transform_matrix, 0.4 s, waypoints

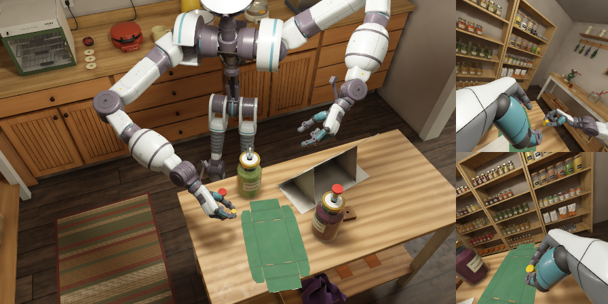R 694 121 153, -20 74 -64, 97 26 0, 4, tips 22 41 153, 24 76 155, 9 55 79. L 489 369 424, 18 -79 -58, -97 -22 1, 33, tips 21 -21 153, 22 -94 154, 9 -54 93. Base. Camera 1492 271 1417, -66 -13 -74, -17 98 -2
right matrix: -0.163 0.965 -0.203 0.694 0.619 0.260 0.741 0.121 0.768 -0.005 -0.640 0.153; gripper: 0.004; thumb: 0.022 0.041 0.153; index: 0.024 0.076 0.155; middle: 0.009 0.055 0.079
left matrix: 0.137 -0.975 0.176 0.489 -0.567 -0.222 -0.793 0.369 0.813 0.009 -0.583 0.424; gripper: 0.033; thumb: 0.021 -0.021 0.153; index: 0.022 -0.094 0.154; middle: 0.009 -0.054 0.093
base: 0.000 0.000 0.000

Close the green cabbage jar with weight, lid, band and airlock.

right matrix: -0.227 0.931 -0.286 0.603 0.598 0.365 0.714 0.134 0.769 -0.009 -0.639 0.271; gripper: 0.000; thumb: 0.023 0.051 0.151; index: 0.026 0.067 0.152
left matrix: 0.137 -0.975 0.176 0.489 -0.567 -0.223 -0.793 0.369 0.812 0.009 -0.584 0.424; index: 0.021 -0.095 0.154; middle: 0.009 -0.055 0.092
